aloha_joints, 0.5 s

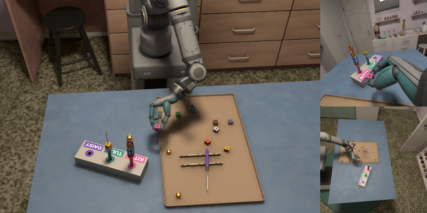R joints -10 27 7 111 93 -59 19, 565 -29 954, 80 -16 -57, -19 -98 0, 3, tips 13 28 104, 13 51 105, 6 37 53. Torso joints 516. Base. Camera 1356 -87 1852, -70 6 -71, 8 100 0
[-0.177, 0.477, 0.115, 1.934, 1.627, -1.031, 0.332, 0.04, 0.013, 0.028, 0.104, 0.013, 0.051, 0.105, 0.006, 0.037, 0.053, 0.516, 0.000, 0.000, 0.000]

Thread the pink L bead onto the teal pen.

[0.017, 0.451, 0.031, 1.709, 1.714, -0.898, 0.010, 0.00, 0.014, 0.043, 0.100, 0.015, 0.037, 0.100, 0.006, 0.037, 0.053, 0.516, 0.000, 0.000, 0.000]
